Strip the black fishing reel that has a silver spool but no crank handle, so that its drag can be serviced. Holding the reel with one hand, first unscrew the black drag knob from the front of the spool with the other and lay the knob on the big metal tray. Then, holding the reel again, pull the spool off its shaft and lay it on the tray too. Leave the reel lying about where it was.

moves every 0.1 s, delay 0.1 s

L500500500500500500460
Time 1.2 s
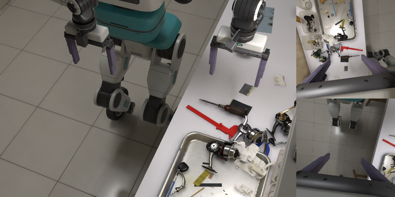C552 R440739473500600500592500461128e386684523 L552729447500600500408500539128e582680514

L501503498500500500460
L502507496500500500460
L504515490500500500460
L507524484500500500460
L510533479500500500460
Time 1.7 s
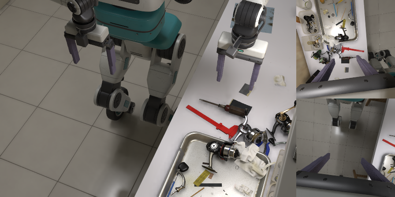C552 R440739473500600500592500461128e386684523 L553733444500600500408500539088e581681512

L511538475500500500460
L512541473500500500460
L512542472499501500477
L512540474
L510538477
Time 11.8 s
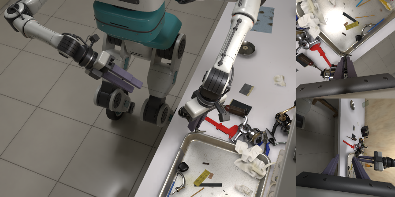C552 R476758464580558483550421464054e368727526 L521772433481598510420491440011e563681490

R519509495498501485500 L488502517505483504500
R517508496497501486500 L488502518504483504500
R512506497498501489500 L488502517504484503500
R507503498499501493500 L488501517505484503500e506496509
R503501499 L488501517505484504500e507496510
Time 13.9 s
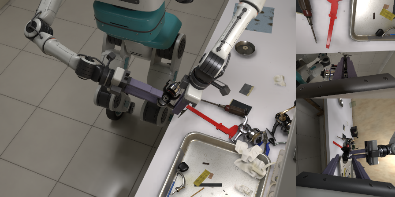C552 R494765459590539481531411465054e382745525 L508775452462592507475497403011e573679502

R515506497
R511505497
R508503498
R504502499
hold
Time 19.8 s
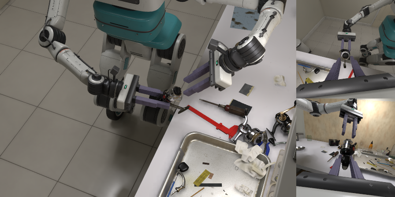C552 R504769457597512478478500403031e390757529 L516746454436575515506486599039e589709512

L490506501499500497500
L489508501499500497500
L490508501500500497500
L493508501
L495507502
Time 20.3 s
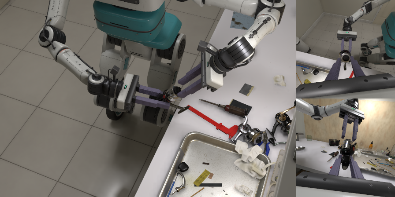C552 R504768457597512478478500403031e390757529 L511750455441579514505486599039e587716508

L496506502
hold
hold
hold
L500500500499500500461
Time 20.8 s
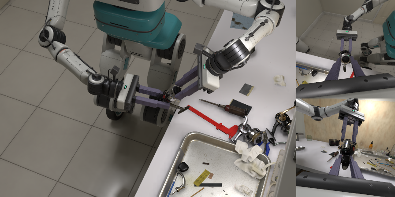C552 R504769457597512478478500403031e390757529 L509752455441579514505486599039e587716508

hold
hold
hold
hold
hold
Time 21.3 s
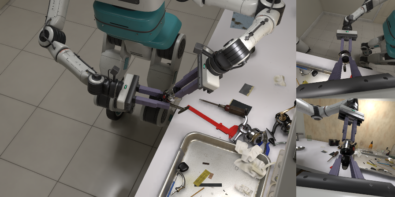C552 R504769457597512478478500403031e390757529 L509752455441579514505487599027e588715509

L500500500507491499500
L500500500520474496500
L500500500528463494500
L500500500530460494500
L500500500530460494500
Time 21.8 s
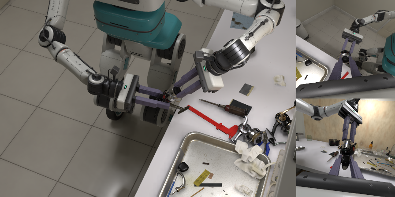C552 R504769457597513478478500403031e390757529 L509752455441579514472463589027e587715508

L500500499530459494500
L499500499531459494500
L500500500531459494500
L500500500530460493500
L500499500530460493500
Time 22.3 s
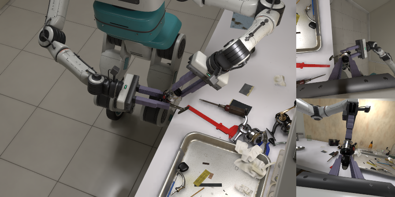C552 R504769457597513478477500403031e390757529 L509752455441579514424439522027e587715509

L500500499530459494500
L500501499530459494500
L500500500530459494500
L500499499530459493500
L501498499530459493500
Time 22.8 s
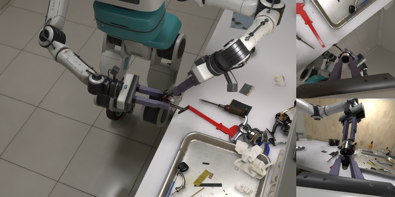C552 R504769457597513478478500403031e390757529 L509752455441579514441469426027e588715509

L501499499530459494500
L502498499530459494500
L502498499530459494500
L502498499530459494500
R498501500 L502497499530459493500
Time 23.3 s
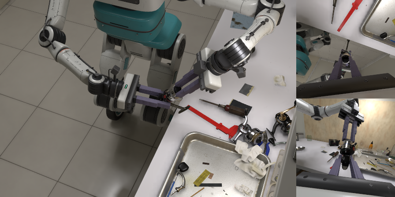C552 R504768457597513478478500402031e390757529 L510752455441579514512526404027e587715508

L502497499523469495500
L502498499511485498500
hold
hold
L500500500500500500500
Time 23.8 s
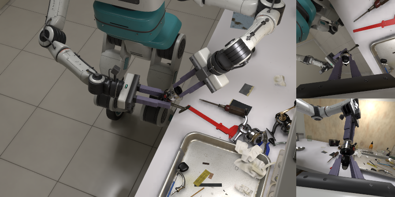C552 R504768457597512478478500402031e390757529 L510751455440579515552552432027e587715508

hold
hold
hold
L500500500500500500500
hold
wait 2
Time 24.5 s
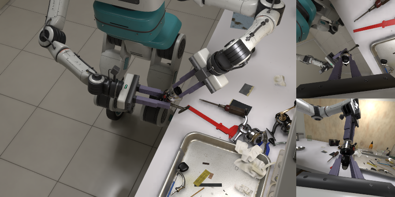C552 R504768457597513478478500402031e390757529 L509752455440579515553552433027e587715508

L501499500500500500513
hold
hold
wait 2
L500499500490512501500
L501498499476530504500
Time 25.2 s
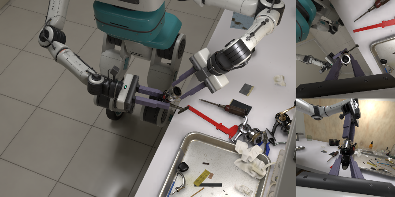C552 R503769457597512478478500403031e390757529 L510752455440579515551551431040e587715508

L501498499469540506500
L501499500468543507500
L500500500468543507500
L500500500468543507500
L500500500468543507500
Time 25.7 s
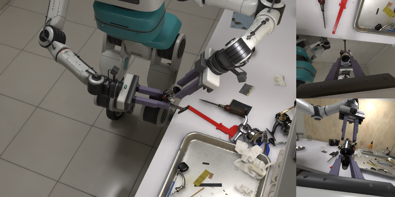C552 R504769457597512478478500403031e390757529 L510751455440579514478501402040e587715508

L500500500467543506500
L500500501467543506500
L500500501468543507500
L500500500468544507500
L500500500467543506500
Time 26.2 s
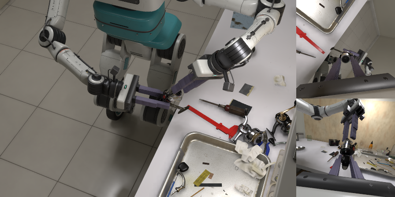C552 R504769457597512478478500403031e390757529 L510751455440579514422447466040e588715509

L500500500467543506500
L500499501468543507500
L500500500468543507500
L501500500467543506500
L500500500467543506500
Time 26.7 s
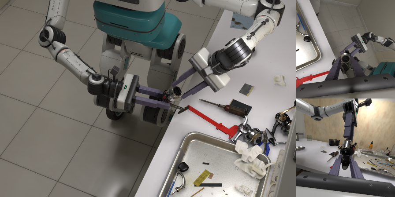C552 R504769457597512478478500403031e390757529 L510751455440579514438444554040e587716508

L500500500468543507500
L500500500468543507500
L499501501467543507500
L499501501467543507500
L499501500467543506500e499504498
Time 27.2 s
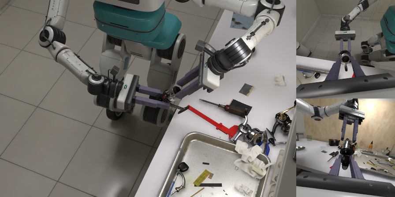C552 R504769457597512478478500403031e390757529 L510751455440579514521499598040e587716508

L499501499467543506500
L499501500468543507500e499504498
L499502501468543507500
L499501500467543507500
L499501500467543506500
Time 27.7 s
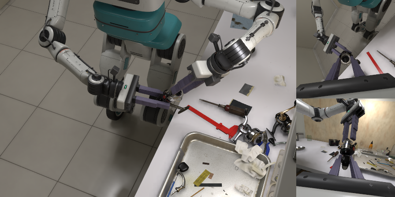C552 R504769457597512478478500403031e390757529 L509752455440579514575548545040e587718508

L499501500468543506500
L499501501476532505500
hold
L500500500498503500500
L500500500500500500461
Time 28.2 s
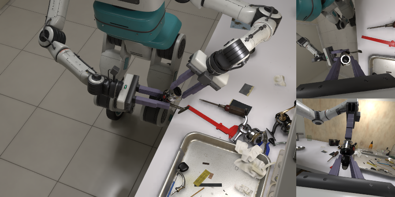C552 R504769457597512478478500403031e390757529 L509752455441579514574560470040e586724507

L500500500
L500499500500500500500
L500500500
hold
hold
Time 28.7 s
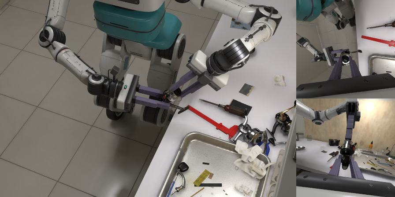C552 R504769457597513478478500403031e390757529 L509752455441579514574560470027e586724506

hold
L500500500509489498500
L500500500522471496500
L500500500529461494500
L500500501531459493500
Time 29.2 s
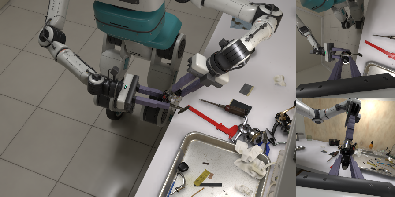C552 R504769457597513478478500402031e390757529 L509752455440579514580559506027e586722507

L500500500531458493500
L500500500532458494500
L500500500532458493500
L499500500531458493500
L499500500531458493500
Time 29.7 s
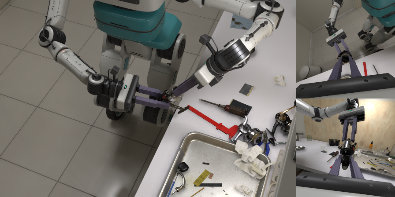C552 R504769457597513478478500403031e390757529 L509752455441579515553524581027e587718508

L500500500532457493500
L500500499532457494500
L500500499531458494500
L499500500531458493500
L499500499531458493500
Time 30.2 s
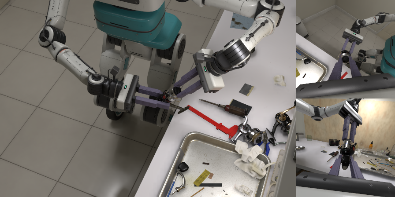C552 R503769457597512478478500403031e390757529 L509752455440579515468460586027e587716508

L500500499531458493500
L500500499531457493500
L500500500531457493500
L500500500531458493500
L500501500532458493500
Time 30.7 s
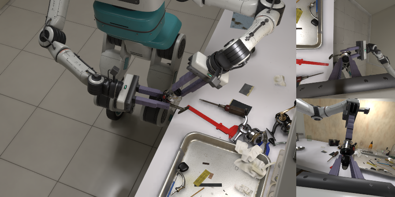C552 R504769457597512478478500403031e390757529 L509752455440579514421439504027e587715508

L500501499532458493500
L500500500531458493500
L501500500531458493500
L501499500532458493500
L501499499532458493500
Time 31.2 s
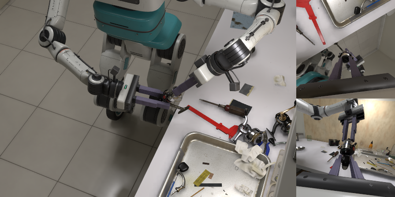C552 R504769457597513478478501403031e390757529 L509752455440579514448476418027e588715509

L501499499532458493500
L502498500532458493500
L502498500532458493500
L502498500531458493500
L502498500523469495500
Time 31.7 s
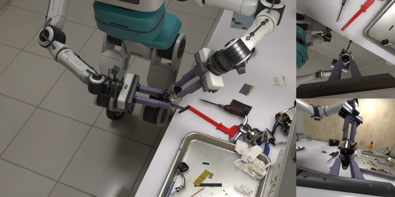C552 R504768457597513478478501403031e390757529 L510752455441579514525535410027e587715508

L502498499510486498500
hold
hold
L500500500500500500500
hold
hold
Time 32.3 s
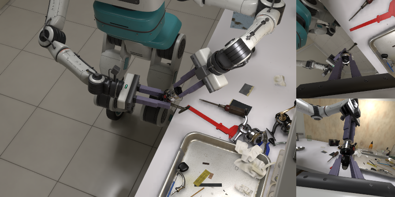C552 R504768457597513478478500403031e390757529 L510752455440579514544547423027e588715509

hold
L500500500500500500500
hold
hold
hold
L500499500500500500513
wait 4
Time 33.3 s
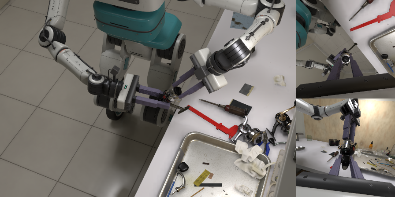C552 R504769457597513478478500403031e390757529 L509752455440579514545547424040e587715508

hold
L500500500499501500500
L501500500490514502500
L502498500477531504500
L501498500470539506500
L500499500469542507500
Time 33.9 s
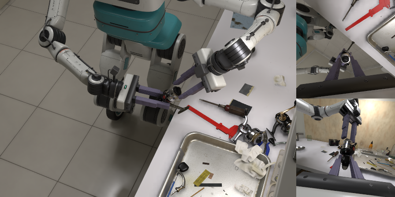C552 R504769457597512478478500403031e390757529 L510751455441579514523534409040e587715508

L500500500468542507500
L500500500468542507500
L501499501468542506500
L500500500468542506500
L500500500468542506500
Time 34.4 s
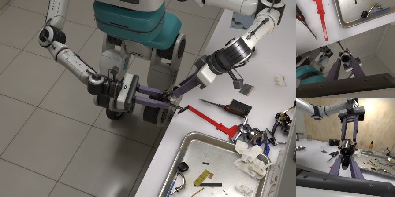C552 R504769457597512478478500403031e390757529 L510751455441579514447475419040e588715509

L500500500469542506500
L500500500469542506500
L500500500468543507500
L500500501468543507500
L500500500468542506500
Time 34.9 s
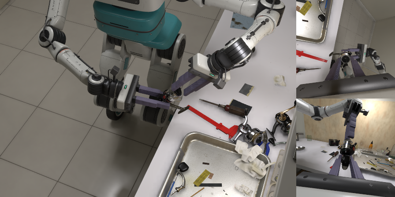C552 R504769457597512478478500403031e390757529 L510751455441579514421439506040e587716508

L500500500468542506500
L500500500469542507500
L500500500469542507500
L500500500468542506500
L500500501468542506500
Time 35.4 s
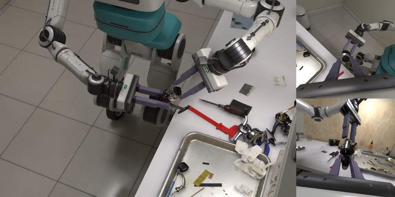C552 R504769457597512478478500403031e390757529 L510751455440579514470461587040e587717508

L499501500468542507500e501498501
L499501500468542507500
L499501500468542506500
L499501501468542506500
L499501500468542507500
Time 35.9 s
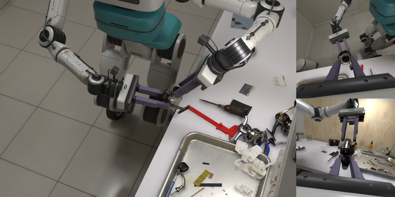C552 R504769457597512478478500403031e390757529 L510751455441579514548520586040e587718508

L499501500469542507500
L499501500469542506500e497512496
L500501500468542506500e497511497
L500501501468541507500
L499501500478529505500
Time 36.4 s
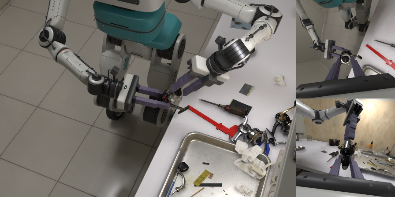C552 R504769457597513478478500403031e390757529 L509752455441580514581558513040e586724506

L499500500491512502500
hold
L500500501500500500460
hold
hold
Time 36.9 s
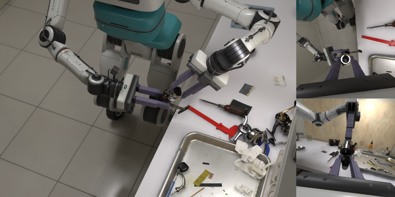C552 R504769457597512478478500403031e390757529 L509752455440579514573561470040e585727506

hold
hold
hold
hold
L500500500510487498500
L500500500523470495500
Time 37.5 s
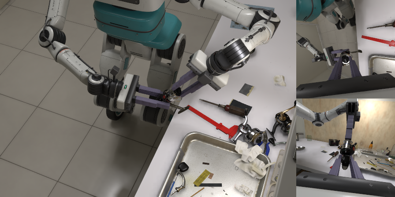C552 R504769457597512478478500403031e390757529 L509752455440579514574561470027e585727506

L500500500530461494500
L500500500531458493500
L500500500532458493500
L500500500532458493500
L500500500532458493500
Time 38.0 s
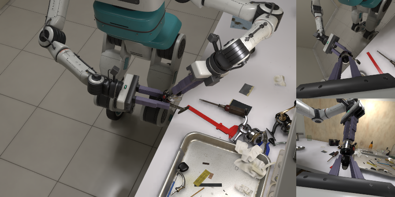C552 R503769457597512478478500403031e390757529 L509752455441579514572544554027e587720507

L500500500531458494500
L500500500531458494500
L500500500532458493500
L500500500532458493500
L500500500531458493500
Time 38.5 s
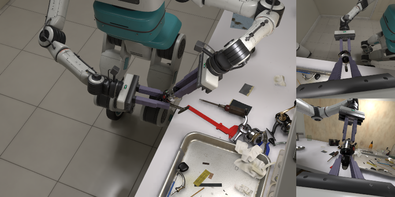C552 R504769457597513478478500403031e390757529 L509752455441579514507487599027e587717508

L500500500531458493500
L500500500532457493500
L500500499532457493500
L500500499531458493500
L500500500531458493500
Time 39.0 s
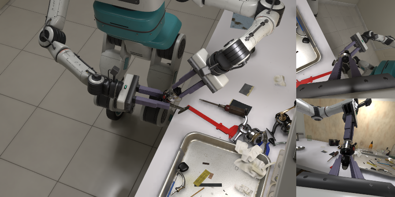C552 R504769457597512478478500403031e390757529 L509752455441579514435442549027e587716508

L500500500531458493500
L500500500531458493500
L500501500532457493500
L500500500532457493500
L501499500531458493500
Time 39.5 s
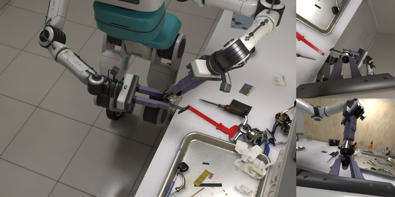C552 R504769457597512478478500403031e390757529 L509752455441579514426453453027e587716508

L501499499531458493500
L502499499532458493500
L502498499532458494500
L502498500531458493500
L502497500531458493500
